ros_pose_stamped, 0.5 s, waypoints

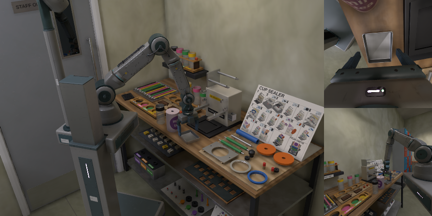R 293 -388 814, -1 0 -100, 73 -69 0, 106. Base. Camera -1213 -848 1785, 82 34 -46, 35 -94 -7
pose: {position: {x: 0.2928, y: -0.3875, z: 0.8143}, orientation: {x: -0.918, y: -0.396, z: 0.003, w: 0.001}}
gripper: {position: 0.1060}
base: {forward: 0.0000, left: 0.0000, turn_left: 0.000}

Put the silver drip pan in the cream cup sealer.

pose: {position: {x: 0.2957, y: -0.3890, z: 0.7824}, orientation: {x: -0.918, y: -0.396, z: 0.003, w: 0.001}}
